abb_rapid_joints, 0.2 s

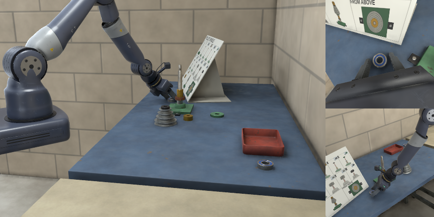R joints -6 55 88 1 -9 -2, 677 63 16, 71 7 -70, 11 -99 1, 55. Torso joints 472. Base. Camera -175 -1168 382, 53 81 -27, 84 -55 -1
MoveAbsJ [-5.9,55.3,88.0,1.5,-9.2,-2.1], vmax, fine, tool0;
g_MoveTo 55.4;
Set_torso [472.0];
Set_base [0.0,0.0,0.0];

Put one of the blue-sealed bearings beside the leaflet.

MoveAbsJ [-5.9,55.4,87.7,1.4,-9.0,-2.0], vmax, fine, tool0;
g_MoveTo 55.6;
Set_base [-0.1,-0.1,0.0];
